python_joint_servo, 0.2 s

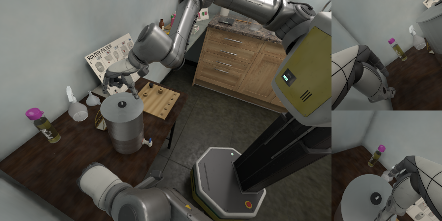R joints 100 31 -102 90 62 -65 102, 758 11 328, 4 1 -100, 98 -17 3, 71, tips 9 -9 133, 16 111 134, 7 47 80, -11 43 71. L joints 58 64 -78 90 37 -11 49, 781 281 223, 32 -19 -93, -80 46 -38, 16, tips 15 -28 134, 16 -74 135, 7 -46 80, -11 -44 71. Torso joints 785. Base. Camera 624 433 710, -6 -68 -73, -100 0 9
right.servo_j([1.754, 0.544, -1.775, 1.571, 1.079, -1.137, 1.781])
right.gripper.move(0.071)
right.move_thumb(0.009, -0.009, 0.133)
right.move_index(0.016, 0.111, 0.134)
right.move_middle(0.007, 0.047, 0.080)
right.move_ring(-0.011, 0.043, 0.071)
left.servo_j([1.004, 1.110, -1.355, 1.568, 0.640, -0.198, 0.851])
left.gripper.move(0.016)
left.move_thumb(0.015, -0.028, 0.134)
left.move_index(0.016, -0.074, 0.135)
left.move_middle(0.007, -0.046, 0.080)
left.move_ring(-0.011, -0.044, 0.071)
torso.move(0.785)
base.move(0.000, 0.000, 0.000)

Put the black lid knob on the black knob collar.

right.gripper.move(0.073)
right.move_thumb(0.009, -0.010, 0.133)
right.move_index(0.016, 0.112, 0.134)
right.move_ring(-0.011, 0.044, 0.071)
left.move_thumb(0.015, -0.027, 0.135)
left.move_middle(0.007, -0.047, 0.080)
left.move_ring(-0.011, -0.043, 0.071)
